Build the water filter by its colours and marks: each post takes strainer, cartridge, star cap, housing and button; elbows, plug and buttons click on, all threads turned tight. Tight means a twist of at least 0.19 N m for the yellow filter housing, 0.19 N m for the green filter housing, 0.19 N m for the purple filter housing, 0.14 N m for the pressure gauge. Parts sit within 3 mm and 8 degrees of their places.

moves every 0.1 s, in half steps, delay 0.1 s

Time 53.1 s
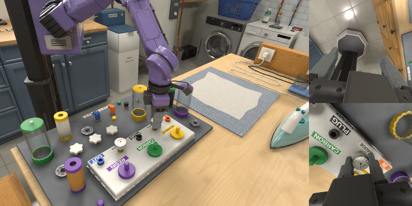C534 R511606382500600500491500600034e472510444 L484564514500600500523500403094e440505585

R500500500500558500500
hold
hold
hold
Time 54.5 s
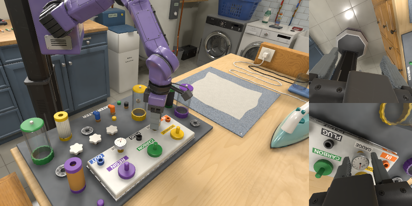C534 R511606382500600500513500599045e473511445 L484564514500600500523500403094e440505585

R498498500500368500500
R500498500500362500500
R500498500500358500500
R500500500500358500500e485484476
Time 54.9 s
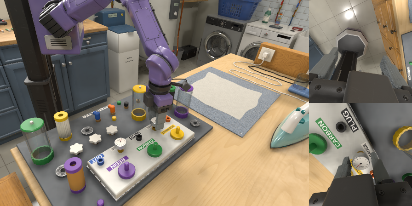C534 R511606382500600500447500585045e471509442 L484564514500600500523500403094e440505585

R500500500500358500500
R500500500500358500500
R500500502500358500500
R500498500500358500500
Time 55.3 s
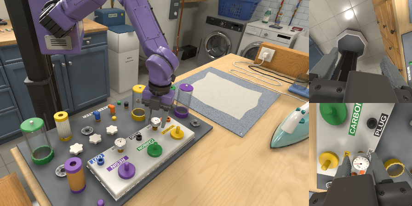C534 R511606382500600500402500519045e468506438 L484564514500600500523500403094e440505585

R500498500500358500500e480484468
R500500500500358500500
R498500500500358502500
R500500502500358502500
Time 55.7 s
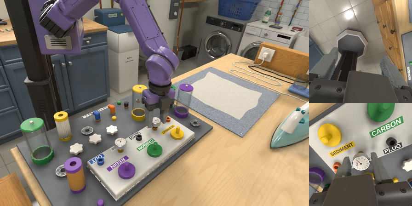C534 R511606381500600500419500442045e464503432 L484564514500600500523500403094e440505585

R500500500500358500500
R500500500500358500500
R498498500500358500500
R498498500500360500500
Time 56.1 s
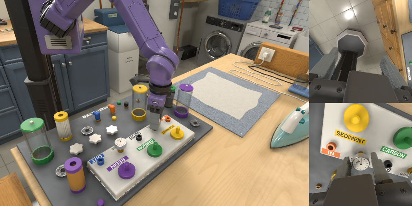C534 R511606382500600500487500401045e460501425 L484564514500600500523500403094e440505585

R500498502500360500500
R500500502500360500500
R500500500500358500500
R500500500500358500500
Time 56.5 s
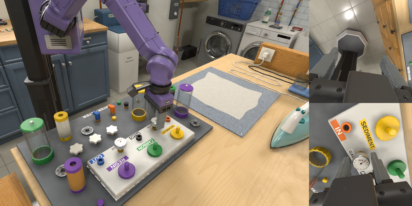C534 R511606382500600500563500422045e454500417 L484564514500600500523500403094e440505585

R500500500500358500500
R500500500500362500500
R500500500500382500500
R500500500500408500500
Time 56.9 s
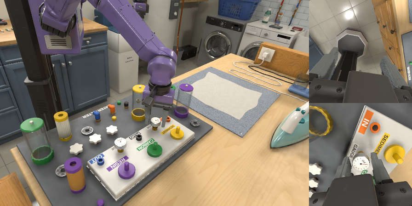C534 R511606382500600500600500493045e448503408 L484564514500600500523500403094e440505585

R500500500500444500500
R500498500500472500483
hold
hold
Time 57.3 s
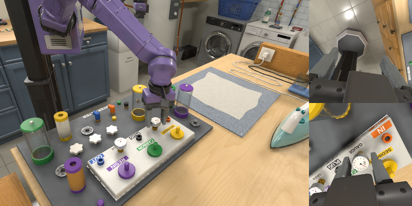C534 R511606382500600500594500534037e444505403 L484564514500600500523500403094e440505585

hold
R500498500500504500500
R500498500500524500491
R500498500500552500500
R500498500500588500500
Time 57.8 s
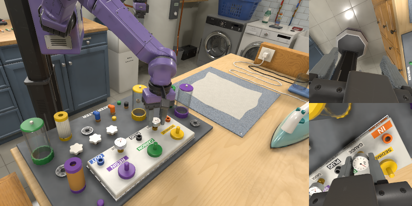C534 R511606382500600500595500532035e445505404 L484564514500600500523500403094e440505585

R500498500500616500500
R500500500500632500500
R500500500500638500500
R500500500498640500500
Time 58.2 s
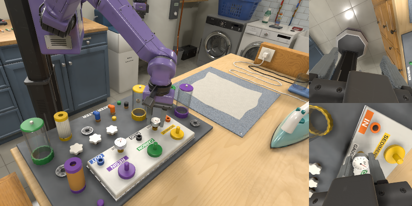C534 R511606382500600500597500474035e449502410 L484564514500600500523500403094e440505585

R500500500498642500500
R500500500498642500500
R500500500498642500500
R500500500498642500500
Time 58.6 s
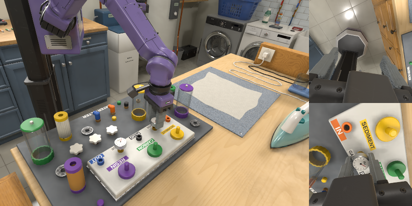C534 R511606382500600500548500412035e455501418 L484564514500600500523500403094e440505585

R500500500498642500500e537508556
R500500500500642502500
R500500500500640502500
R500500500498640502500
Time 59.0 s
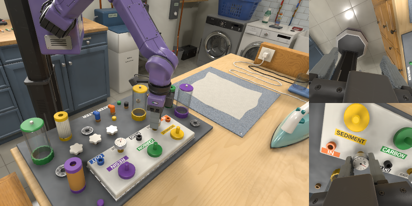C534 R511606382500600500469500405035e461501427 L484564514500600500523500403094e440505585

R500500500500640502500
R500500500500642502500
R500500500500642502500
R500500500498642500500e527520541
